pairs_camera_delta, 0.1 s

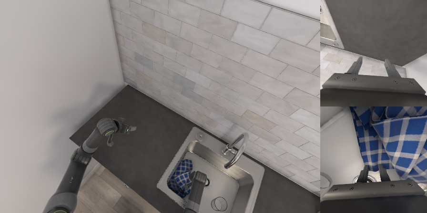R 244 539 1163, 2 53 85, -55 -71 45, 31. L -181 114 956, 33 9 94, -89 -31 34, 66. Camera 1267, 6 -56 -83

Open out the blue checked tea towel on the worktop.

R: position x=-1 y=+1 z=+1 rotation rx=-0.1 ry=+0.0 rz=+0.0 grip=-10 | L: position x=+0 y=+0 z=+0
